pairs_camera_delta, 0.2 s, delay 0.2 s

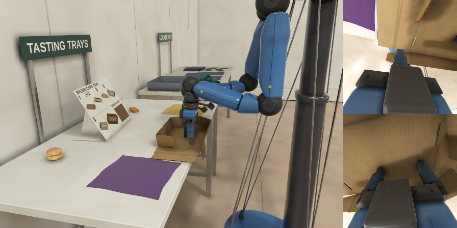R 93 95 1496, 2 96 28, 25 -28 93, 94. L 86 92 1227, 2 96 28, 24 -28 93, 0. Base. Camera 531, -2 -96 -28

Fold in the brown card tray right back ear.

R: position x=+1 y=+12 z=+3 rotation rx=-0.2 ry=+0.0 rz=-0.3 grip=+1 | L: position x=+72 y=+6 z=-10 rotation rx=-0.1 ry=+0.1 rz=-0.4 | base forward=+0 left=+0 turn_left=+0.0
